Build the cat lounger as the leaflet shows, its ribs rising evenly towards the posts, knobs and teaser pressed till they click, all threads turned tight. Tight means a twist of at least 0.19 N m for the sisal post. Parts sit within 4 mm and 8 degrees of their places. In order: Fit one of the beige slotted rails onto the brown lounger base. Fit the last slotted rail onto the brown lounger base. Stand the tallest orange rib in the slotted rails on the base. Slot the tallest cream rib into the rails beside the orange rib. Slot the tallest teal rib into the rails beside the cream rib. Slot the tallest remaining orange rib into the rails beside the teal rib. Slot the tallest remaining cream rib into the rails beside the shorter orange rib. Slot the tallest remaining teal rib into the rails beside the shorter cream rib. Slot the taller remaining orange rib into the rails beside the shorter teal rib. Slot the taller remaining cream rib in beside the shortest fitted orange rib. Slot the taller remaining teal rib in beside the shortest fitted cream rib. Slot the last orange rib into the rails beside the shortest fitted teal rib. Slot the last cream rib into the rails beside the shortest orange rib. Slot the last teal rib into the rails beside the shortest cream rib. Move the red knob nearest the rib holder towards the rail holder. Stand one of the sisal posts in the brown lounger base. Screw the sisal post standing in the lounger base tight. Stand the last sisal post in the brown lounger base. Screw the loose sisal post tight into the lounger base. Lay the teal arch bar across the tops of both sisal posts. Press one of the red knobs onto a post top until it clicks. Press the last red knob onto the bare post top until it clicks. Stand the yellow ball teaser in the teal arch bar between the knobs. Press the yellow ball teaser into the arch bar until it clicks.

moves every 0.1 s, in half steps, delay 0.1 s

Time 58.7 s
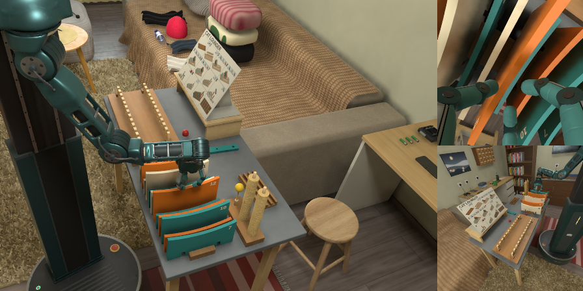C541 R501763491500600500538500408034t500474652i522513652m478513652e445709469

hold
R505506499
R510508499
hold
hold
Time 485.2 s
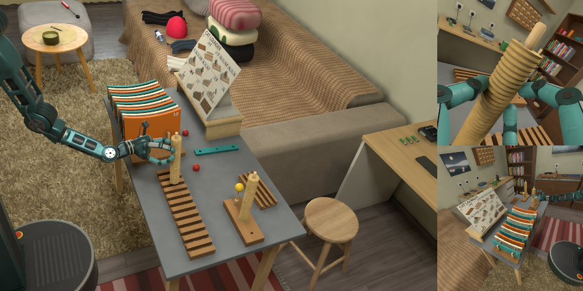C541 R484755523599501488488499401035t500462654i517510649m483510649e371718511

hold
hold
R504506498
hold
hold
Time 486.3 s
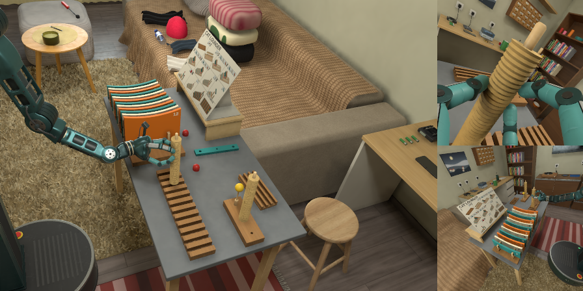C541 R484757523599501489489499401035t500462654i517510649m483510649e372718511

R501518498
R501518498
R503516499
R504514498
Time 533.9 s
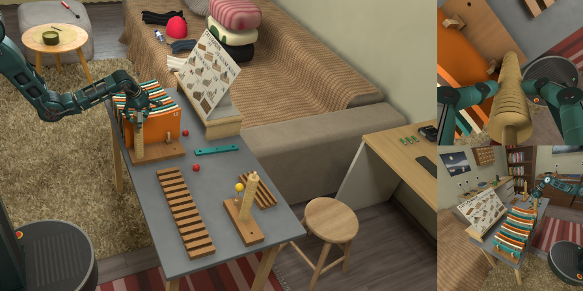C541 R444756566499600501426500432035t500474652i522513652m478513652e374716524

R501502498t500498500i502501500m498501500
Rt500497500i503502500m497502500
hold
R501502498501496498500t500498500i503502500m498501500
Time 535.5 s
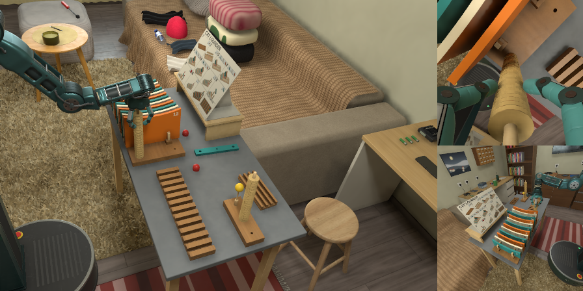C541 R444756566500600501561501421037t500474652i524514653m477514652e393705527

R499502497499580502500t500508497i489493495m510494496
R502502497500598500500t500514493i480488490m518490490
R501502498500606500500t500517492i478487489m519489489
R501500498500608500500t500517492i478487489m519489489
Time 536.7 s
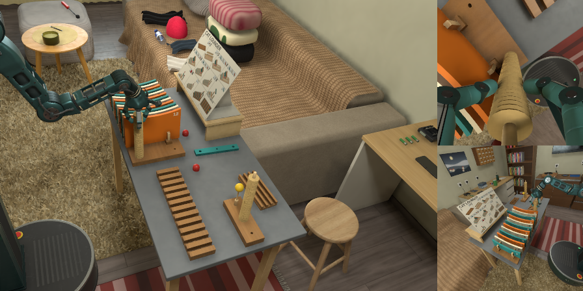C541 R444756566500600501434501425037t500473652i524514652m478513652e375716524

R501504498500394500500t500496499i503502500
R503502499501392498500t500503500i498499500m502499500
R503500499503392499500
R503500499502396501500
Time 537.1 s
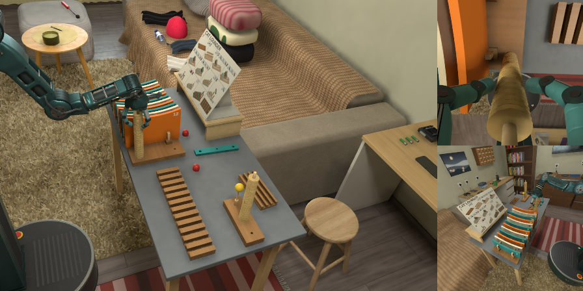C541 R444756566500600500501500400044t500469652i527515652m474515652e383712524

R504502498500408500500t500505500i496498500m503498500
R501502498500430500500
R501502498500484500500t500509497i490494496m511494496
R501502498499540502500t500517492i479488489m522487488
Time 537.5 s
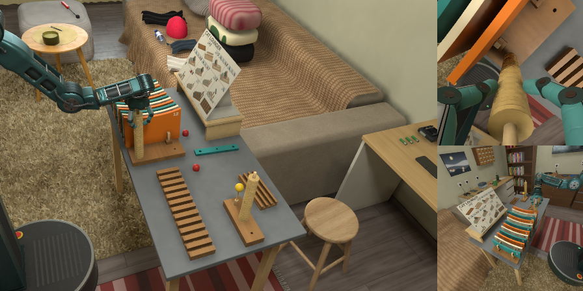C541 R444756566500600501561501421036t500474653i524514653m477513653e393706528

R502502497499580502500
R502502497500598500500t500514494i483490492m519489490
R500500496500606500500t500513494
R500500496502608501500t500515493i482490491m520488489
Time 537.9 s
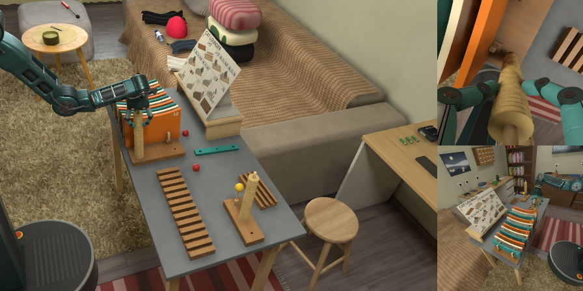C541 R444756566499600500521500402033t500476652i522513652m479512652e387710525

R500502496502608501500i482490491
R499500497500606500500t500511496i486493494m515491493
R499500497498594499500t500504499i495497499m505497498
R499500497498570499500t500499500i501500500m499500500
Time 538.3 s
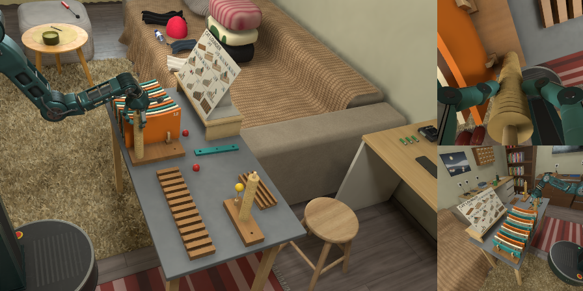C541 R444756566499600501448500415033t500476652i522513652m479512652e377715524

R499500497501518498500t500499500i501501500
R500502496501462498500t500499500i501501500m499501500
R500502496500422500500t500498500i502501500m498501500
R502502497500402500500t500495499i504502500m495503500
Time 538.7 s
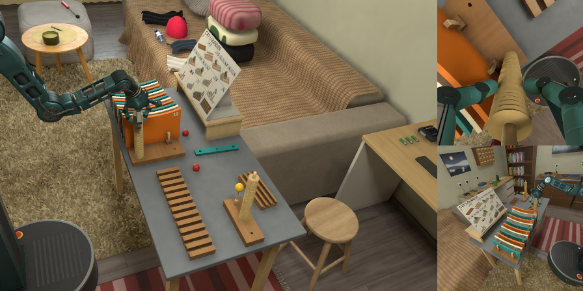C541 R444756566500600501435501424037t500473653i524514652m477513652e375716524

R501502498501394498500t500495499i503502500
R503502499501392498500t500504500i498499500m503498500
R503502499501392498500t500504500i496498500
R504502498501396498500t500504500
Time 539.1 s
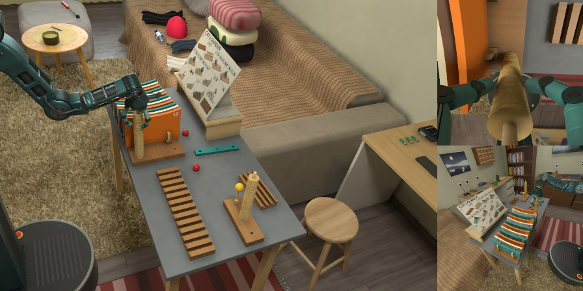C541 R444756566500600501501501400044t500469652i527515652m474515653e384712524

R504502498500410500500t500504500i499500500m503498500
R503502499502432501500t500507498i492495497m508495497
R501502498502484501500t500516493i480488490m520488489
R501502498499538502500t500522489i471483483m529483481
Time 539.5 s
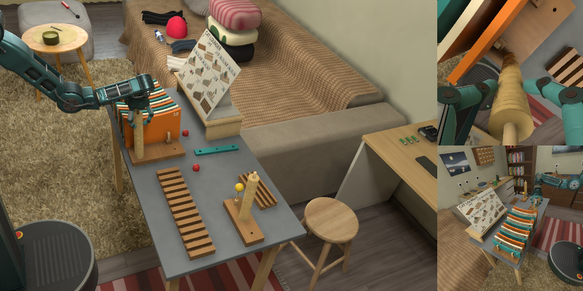C541 R444756566500600501561501420035t500475652i524514652m478513653e393706527

R501500498499580502500t500519491i474485485m526485484
R501500498499598502500i475486486m525486485
R501500498500606500500t500518492i476487487m524486486
R501500498500608500500t500517492
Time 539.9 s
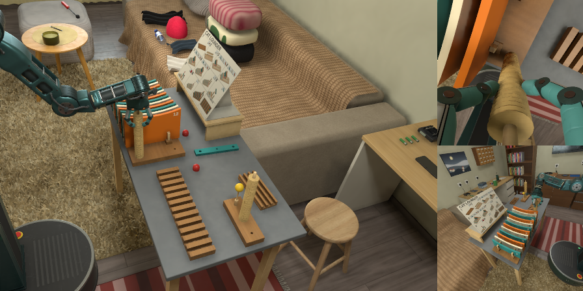C541 R444756566499600501520501402032t500476652i522513652m480512652e387710525

R500500496500608500500i477487487m523487486
R500500496500604500500t500513494i482490491m518490490
R499500497500592500500t500505499i494497498m506496498
R499500497500570500500t500499500i501500500m499500500
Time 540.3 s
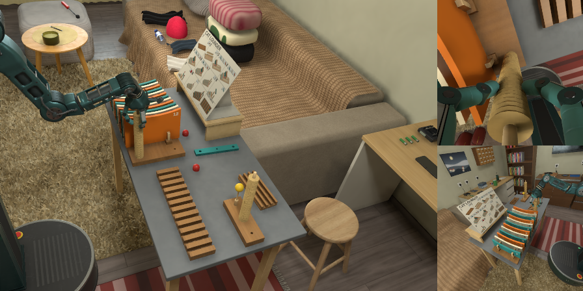C541 R444756566499600501447500415032t500476652i522513651m480512652e377715524

R500500496500516500500i501501500
R500502496500462500500t500499500i501501500m499501500
R502502497500422500500t500499500i502501500m498501500
R501502498500402500500t500496499i504502500m495503499
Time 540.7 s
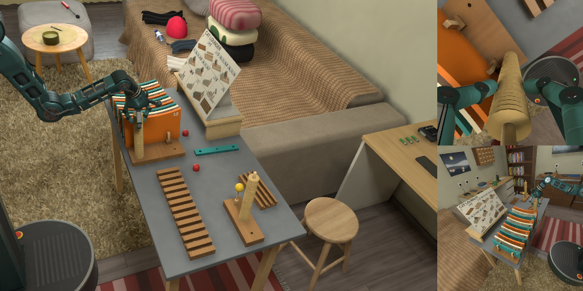C541 R444756566500600501434501425037t500473652i524514652m478513652e375716524

R501502498500392500500t500495499i503502500m495503499
R501502498501392498500t500502500i498499500m503498500
R503502499501392498500t500503501m503498501
R503502499502396501500
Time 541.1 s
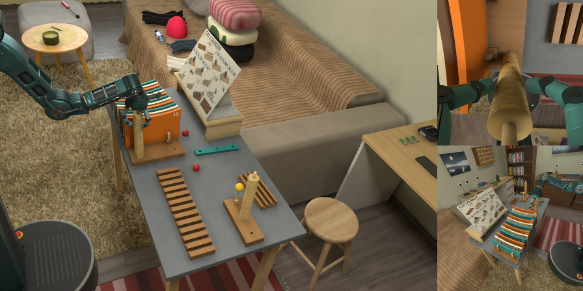C541 R444756566500600500501500400044t500469652i527515652m474515652e384712524

R503502499502408501500t500504500i497498500m503498500
R501502498502432501500t500501500i500500501m501499500
R501502498500484500500t500506497i492496497m509495496
R501500498500538500500t500514494i481489491m519489490
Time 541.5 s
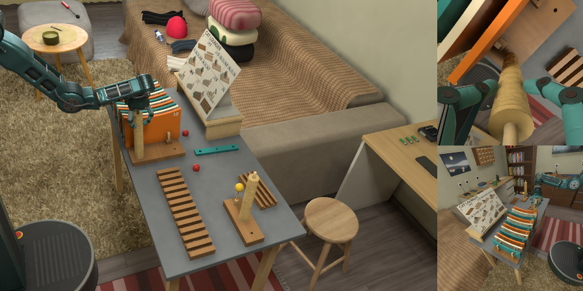C541 R444756566500600501561501421037t500474652i524514653m477513653e393705527

R501502498500580500500t500519492i476486487m524486486
R501500498499600502500t500515494i481489490m520489489
R501500498499606502500t500515493i480488489m521488488
R501500498500606500500t500517492i478487488m523487487
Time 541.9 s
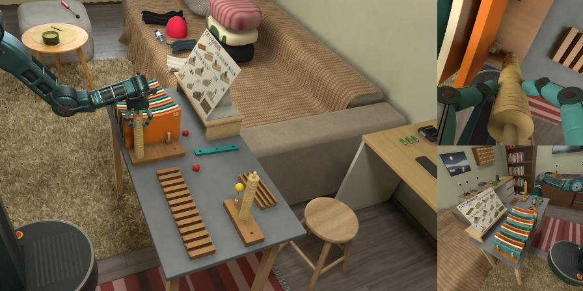C541 R444756566499600500520501402032t500475651i522513652m480512652e387710525

R500500496500608500500t500519491i476486486m525486485
R500500496500606500500t500515493i480489490m520488489
R500500496500592500500t500505498i493496497m507496497
R500500496500574500500t500499500i501500500m499500500
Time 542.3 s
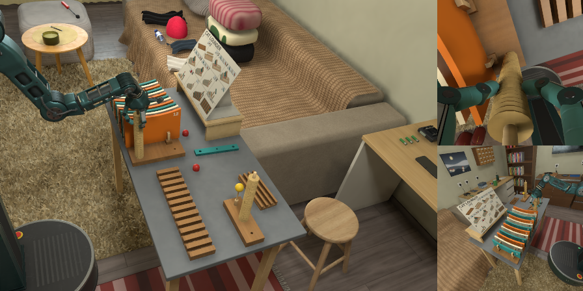C541 R444756566499600501447500415032t500476651i522513652m480512652e377715524

R499500497500544500500t500499500i501501500m499501500
Rt500499500i502501500m499501500
Rt500499500i502501500m498501500
R502502497t500497500i503502500m497502500
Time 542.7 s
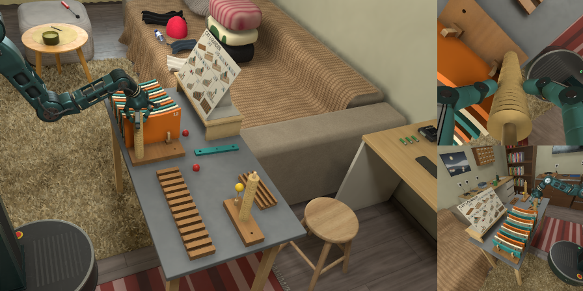C541 R444756566500600501421501438037t500473652i524514652m478513652e374716524

Ri502501500
R501502498500500500500
R501502498500496500500t500499500i501501500m498501500
R501502498500472500500t500499500m498501500
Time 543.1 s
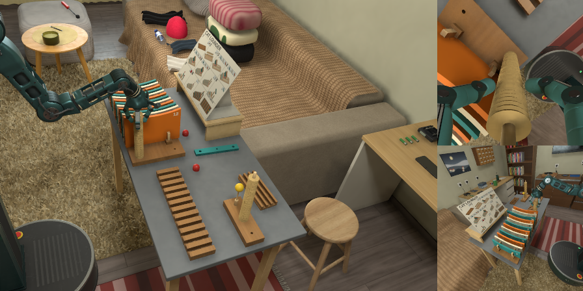C541 R444756566500600501421500438043t500470652i526515652m475515652e374716524

R501502498500444500500t500498500m498501500
R501504498500418500500
R502504497501404498500
R502502497501396498500
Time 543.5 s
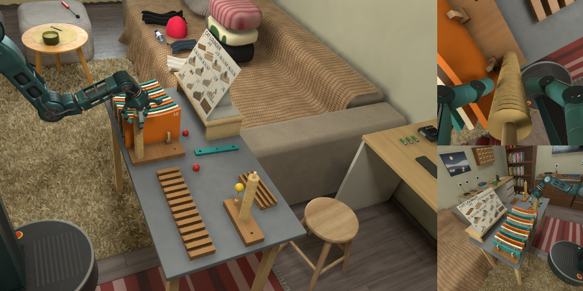C541 R444756566499600500447500415046t500468652i527516652m473516652e377715524

R501502498501392498500t500502500i499499500m502499500
R503500499502392501500t500507500i497498500m504498500
R503502499502396501500t500504500
R504502498500408500500t500504500i497498500m504498500
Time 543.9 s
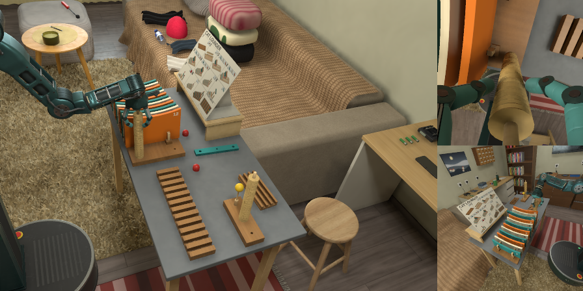C541 R444756566500600501520501402043t500470652i526515652m474515652e386710525

R501502498500430500500t500504500i497498500m504498500
R501500498500484500500i497498500
R501502498500540500500t500499500i499500500m501500500
R502502497500580500500t500508496i488493495m512493494
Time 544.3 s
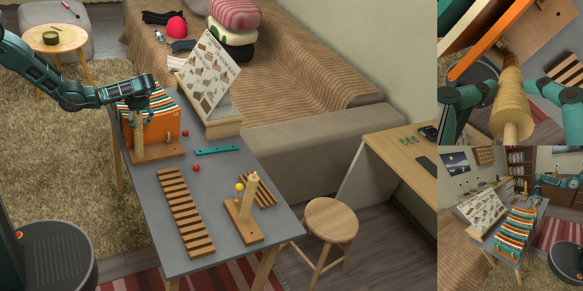C541 R444756566500600501561501421036t500474652i524514652m477513653e393705528

R502502497501598503500t500517493i478488489m522487488
R501502498501606503500t500521490i474485485m525485485
R501502498500608500500t500522490i474485485m526485485
R499500497500608500500t500521490m525486485
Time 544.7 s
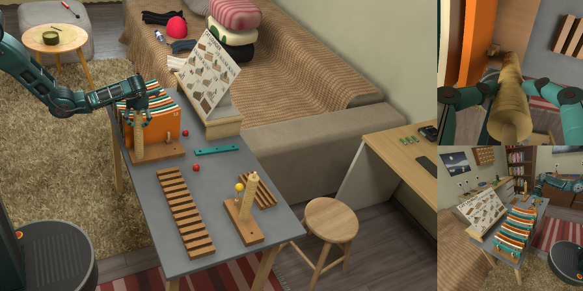C541 R444756566499600501502501400032t500475652i522513652m480512652e384711524

R499500497500604500500t500516493i481489490m519489490
R501500498500592500500t500505498i493496497m507496497
R501500498500570500500t500499500i501500500m499500500
R499500497500516500500t500499500m499501500
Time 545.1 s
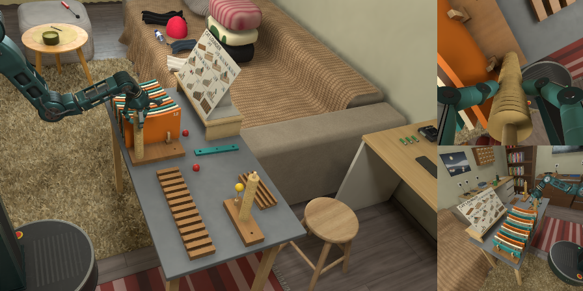C541 R444756566499600501435500424033t500475652i522513652m479512652e375716524

R499502497498462499500t500499500i501501500m499501500
R502502497498422499500t500498500i501501500m498501500
R502504497500402500500t500497500i503502500m497502500
R501502498503394499500i502501500
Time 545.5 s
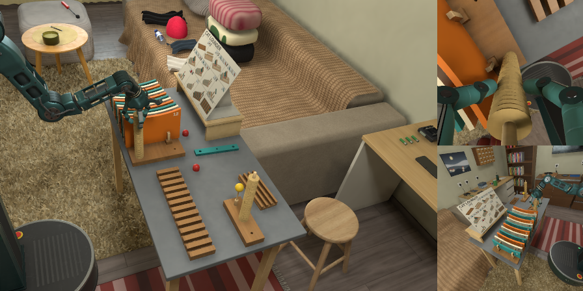C541 R444756566500600500447500415038t500472652i524514652m477513652e376715524

R501502498503392499500t500502500i498499500m502499500
R504502498501392498500t500504500
R503502499500394500500t500504500i497498500m504498500
R503502499500408500500t500499500i497498500
